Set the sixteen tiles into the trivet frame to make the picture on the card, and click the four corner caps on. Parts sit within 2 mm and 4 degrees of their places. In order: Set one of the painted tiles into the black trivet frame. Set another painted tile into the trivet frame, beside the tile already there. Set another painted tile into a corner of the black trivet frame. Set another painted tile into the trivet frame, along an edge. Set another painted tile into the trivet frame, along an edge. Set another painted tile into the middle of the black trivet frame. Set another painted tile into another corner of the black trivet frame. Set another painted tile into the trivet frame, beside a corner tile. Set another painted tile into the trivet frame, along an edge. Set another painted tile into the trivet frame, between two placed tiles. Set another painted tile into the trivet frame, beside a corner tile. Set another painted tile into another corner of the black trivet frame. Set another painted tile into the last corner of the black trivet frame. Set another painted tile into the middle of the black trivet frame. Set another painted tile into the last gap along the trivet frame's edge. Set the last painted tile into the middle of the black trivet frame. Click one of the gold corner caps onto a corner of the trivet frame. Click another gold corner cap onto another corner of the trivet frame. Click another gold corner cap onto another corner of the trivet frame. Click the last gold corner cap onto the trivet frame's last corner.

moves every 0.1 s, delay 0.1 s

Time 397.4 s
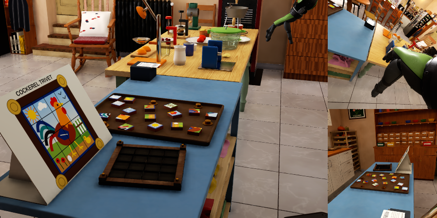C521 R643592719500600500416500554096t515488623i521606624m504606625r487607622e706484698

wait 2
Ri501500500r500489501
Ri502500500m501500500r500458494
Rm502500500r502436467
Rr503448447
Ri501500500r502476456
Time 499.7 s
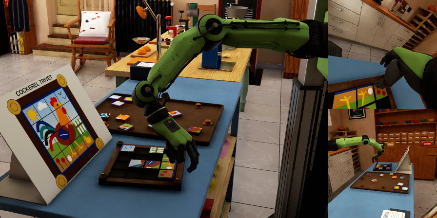C521 R513634485510600502574494433056t515511624i524582626m506582626r490540566e534551538

hold
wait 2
B497500499
B490500495
B479500490
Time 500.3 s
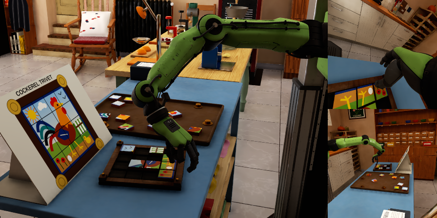C521 R513634485510600502574494433056t515511624i524582626m506582626r490540566e534551538

B467501484
B456501478
B447501475
B441502473
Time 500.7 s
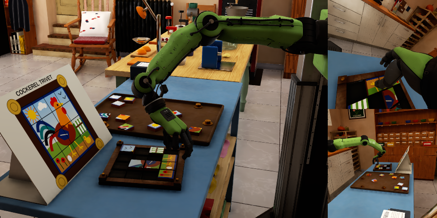C521 R511634503510599502571495430056t515511624i524582626m506582626r490540566e534551556

B436502470
B433502470
B432502470
B434502470
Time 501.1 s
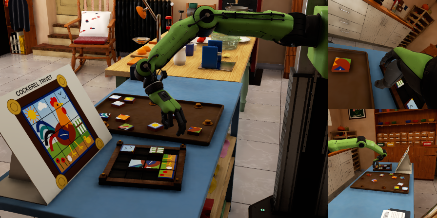C521 R508633548510600501564494423056t515511624i524582626m506582626r490540566e535551593

B437502472
B442502475
B450501478
B459501482
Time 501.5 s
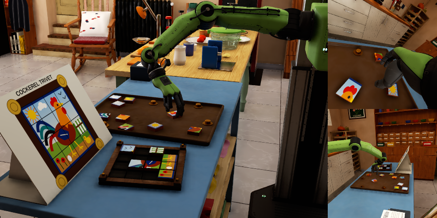C521 R509633587510600500557494418056t515511624i524582626m506582626r490540566e541551631

B469501486
B480501491
hold
hold
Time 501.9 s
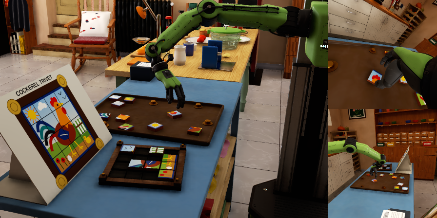C521 R511633604510600499554494416056t515511624i524582626m506582626r490540566e545551650

R500501497
R500500499500500500500
hold
hold
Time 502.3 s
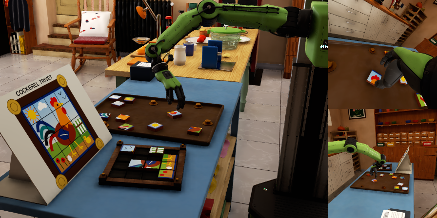C521 R511633603510600499554494416056t515511624i524582626m506582626r490540566e545551650

hold
hold
R501508502500498503500 B500500500
R502516503500496505500
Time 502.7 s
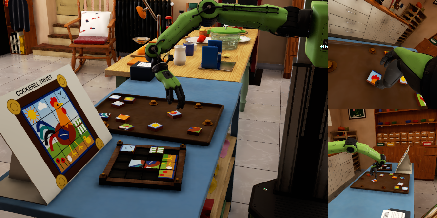C521 R511634604509600499555494416056t515511624i524582626m506582626r490540566e545551650

R502520502500499505500
R501519501500503504500
R500515501500504503500
R500511500500504503500
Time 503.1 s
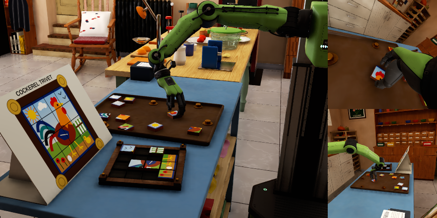C521 R511642605503600500555498416056t515511624i524582626m506582626r490540566e545552651

hold
hold
R500500500
hold
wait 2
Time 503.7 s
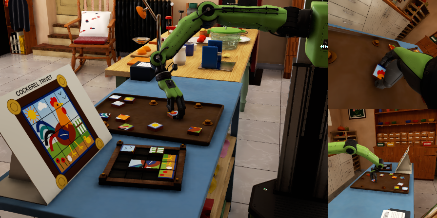C521 R511644604501600500552499415056t515511624i524582626m506582626r490540566e545553652

hold
R501500500
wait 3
Rt500505500i499496500m500495500
hold
Rt500505500i500495500m500495500
Rt500504500i500494500m500495500
R500500500t500504500i500494500m500495500
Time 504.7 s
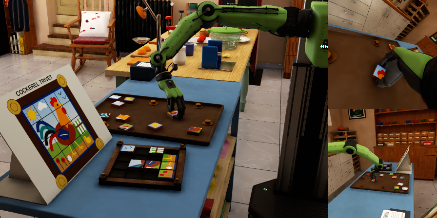C521 R511644604501600500552499415047t515516624i523578626m506577626r490540566e545553652

Rt500504500i500493500m500495500
Rt500501500i500498500m500499500
Rt500505499i500497499m500498499r500500499
Rt501510498i499496498m500496498r500500497
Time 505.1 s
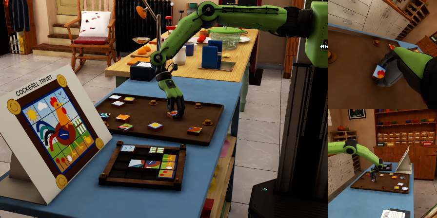C521 R511644604501600500552499415042t515517625i524573626m506574626r490540566e545553652

Rt501513498i499494498m500495498
Rt501512498r500500497
Ri500493499m500495499r500500497
hold
Rr500500497
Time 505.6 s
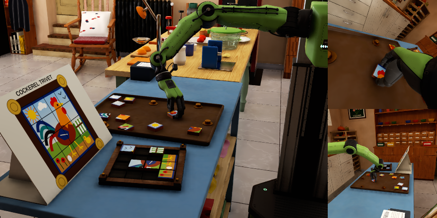C521 R511644605501600500552499415040t515518624i524573625m506573625r490540562e545553652

R500489500500499497500
R499468500500497492500r500501497
R495464495496499493500
R492479487491506500500
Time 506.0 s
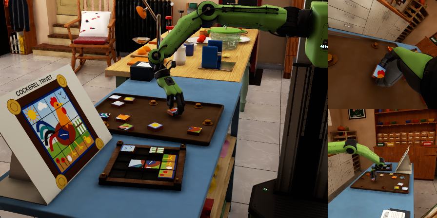C521 R511638605506600499554496416040t515518624i524573625m506573625r490540559e545552651

R487493478486514506500r500501498
R482498470481521508500
R479498467479525509500
R478498468479526508500r500501499
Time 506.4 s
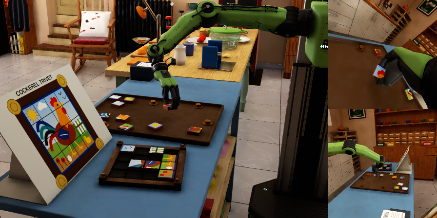C521 R505633595499598480539482410040t515518624i524573625m506573625r490542556e545554659

R477498471480527507500
R476499474482529505500
R475500477483530503500
R475500480484530502500
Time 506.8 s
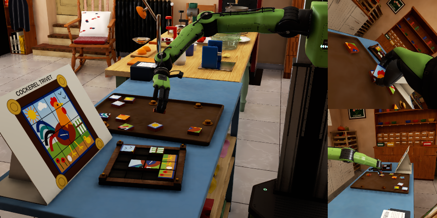C521 R495631582478588459506459409040t515518624i524573625m506573625r490543555e548567669

R474500484486531501500
R473500487488531499500
R473500490490532497500
R473500492491532495500
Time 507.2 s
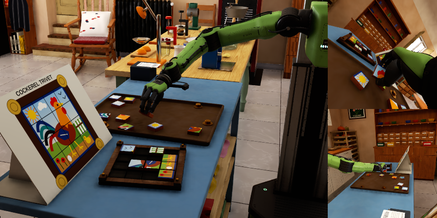C521 R483631576458579456468442425040t515518624i524573625m506573625r490543555e552585670

R474500494493532493500
R476500495495531491500
R481500496497531489500
R485499497499530486500
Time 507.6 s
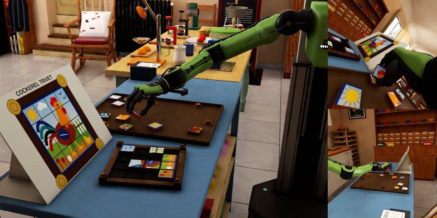C521 R472631574449580469434440454040t515518624i524573625m506573625r490543555e556600660

R491499498500528483500
R499500500501527480500
R509501499503525477500
R518501497504522475500
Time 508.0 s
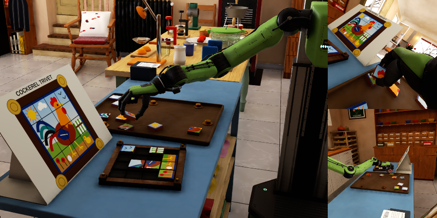C521 R469633573461591488409459488040t515518624i524573625m506573625r490543555e558604640

R525500495505517475500
R527499494505513478500
R521498495503508484500
R510498498
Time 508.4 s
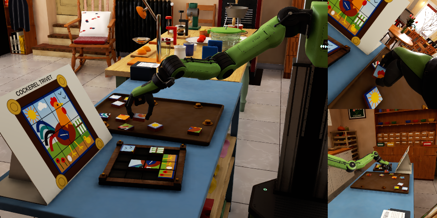C521 R479633571493600500401493512040t515518624i524573625m506573625r490543555e559599622

R503499500
hold
hold
B503500500
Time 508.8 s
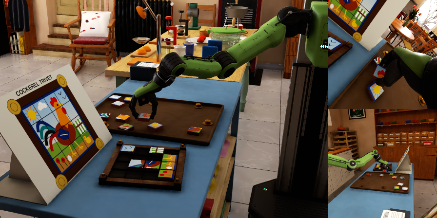C521 R482633571499600501401499515040t515518624i524573625m506573625r490543555e559598619

B513500501
B527500503
B541500504
B552500505
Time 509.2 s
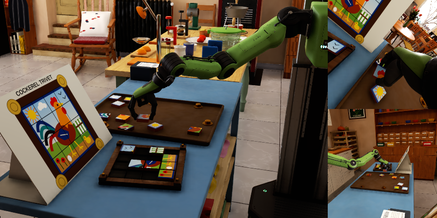C521 R481632565499600500401499514040t515518624i524573625m506573625r490543555e557598613

B559500505
R500500500 B562500506
B561500507
B556500507
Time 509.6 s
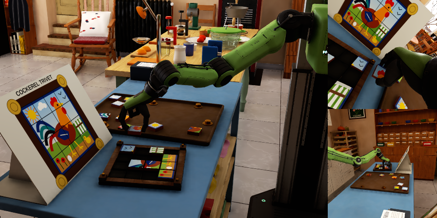C521 R475633539499600501401499513040t515518624i524573625m506573625r490543555e551598589

B548500505
B537500504
B524500503
hold
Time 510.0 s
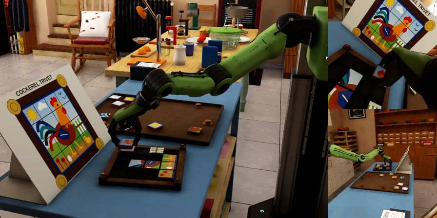C521 R470633516499600501401499511040t515518624i524573625m506573625r490543555e545598567

hold
hold
hold
hold
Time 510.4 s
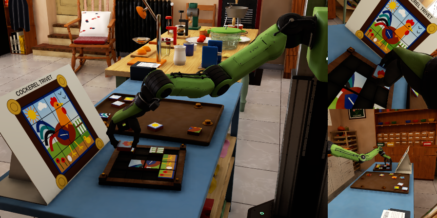C521 R470633513499600501401499511040t515518624i524573625m506573625r490543555e545598565

hold
hold
R500500501
R499504500
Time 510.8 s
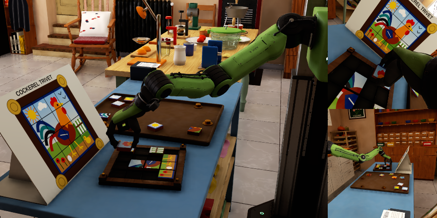C521 R470633513499600501401499511040t515518624i524573625m506573625r490543555e545598565

R499509500t502512498i499494499
R499512500
R499514501
R500513500
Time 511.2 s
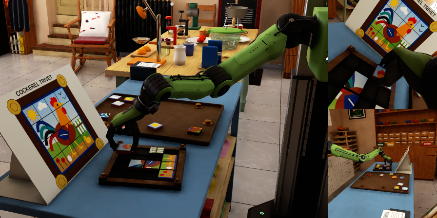C521 R469636514499600501401499511040t516518624i524573625m506573625r490543555e545598565

R501512500500500500500
R500509500
R500506500
hold
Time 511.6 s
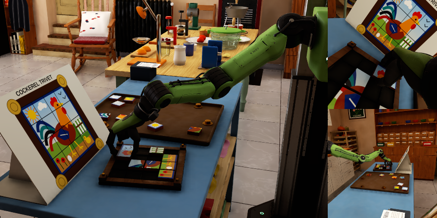C521 R469642514500600500401500511040t516518624i524573625m506573625r490543555e546600565

R500501500500500500500
hold
hold
R500502500t500506499i499497499m500497499
Rt500501500i500500501m500499500
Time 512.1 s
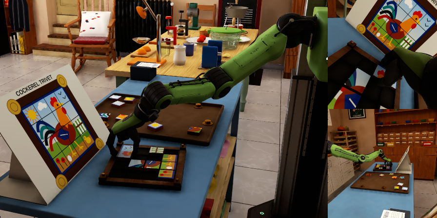C521 R469642514499600500401499511040t516518624i524573625m506573625r490543555e546600565

Rt500499500i500502500m500502500
Rt500498500i500503500m500503500
R500501500t500497500i500505500m500504500
R500497499t500494500i500508500m500508500r500499503
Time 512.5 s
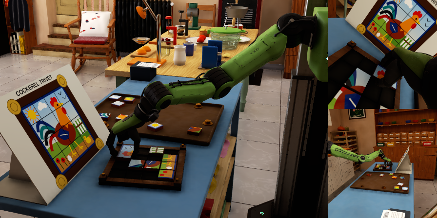C521 R469642514499600500401499511044t516516624i524574625m506574625r490543555e546600565

R499487499t500496500i500509500m500509500r500498506
R499474499t499498500i500506500m500506500r500498508
R500461500i500501500m500501500
R501452500r500499505
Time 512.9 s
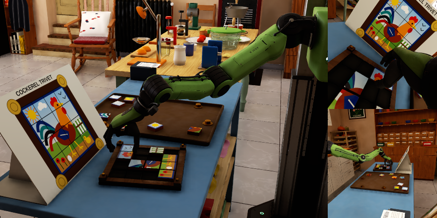C521 R469635513500600501401499511057t516512624i524583625m506583625r490541562e545598564

R501448501
R500449501r500500502
R500457501499499499500
R501467500499499499500
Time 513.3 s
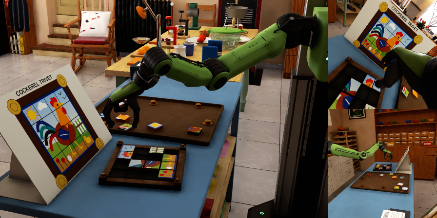C521 R469613513500600500401500510055t515512624i524582625m506582625r490540566e542591563

R500481500499500500500
hold
hold
hold
R501500500
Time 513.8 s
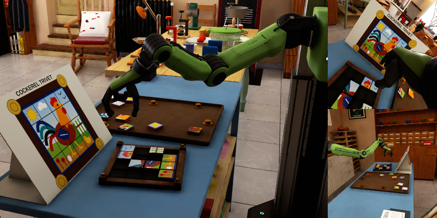C521 R469607514500600498400500510055t515512624i524582625m506582625r490540566e541587562

B500500499
B499500491
R500500500 B498500476
R499500502 B496500458
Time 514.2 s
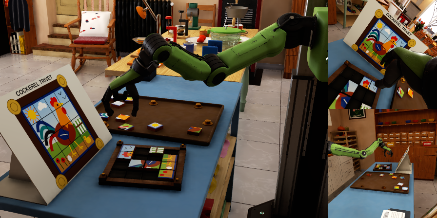C521 R468607517500600499401500512055t515512624i524582625m506582625r490540566e541587563

B495500444
R499499502 B494500435
R500499501 B493500431
B493500433
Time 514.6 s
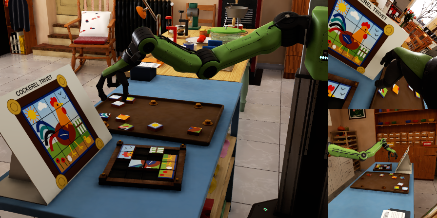C521 R457607553500600499404500528055t515512624i524582625m506582625r490540566e537587583

B494500439
B495500451
R500500498 B497500466
B499500484
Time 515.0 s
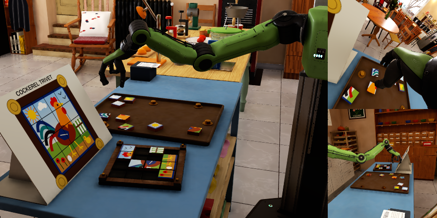C521 R453607587500600499410500543055t515512624i524582625m506582625r490540566e537587608

R501500497
hold
hold
hold
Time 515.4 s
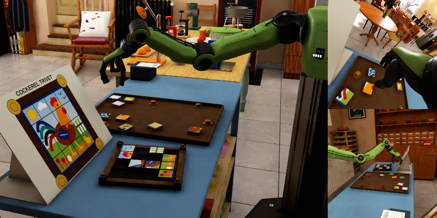C521 R453607592499600499411500545055t515512624i524582625m506582625r490540566e537587611

hold
hold
hold
R500503500e500503500
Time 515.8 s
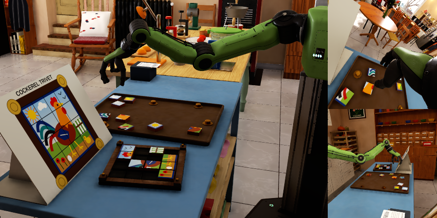C521 R453607592499600499411500545055t515512624i524582625m506582625r490540566e537587611

R500509500e500510500
R500517500e500518500
R500524499e500523500
R500527500e501524500
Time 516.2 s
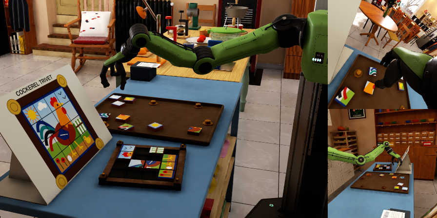C521 R453612592499600499411500545055t515512624i524582625m506582625r490540566e537591611

R501525500e501524500
R501523500e500523500
R500523500e500523500
R500523500e500522500
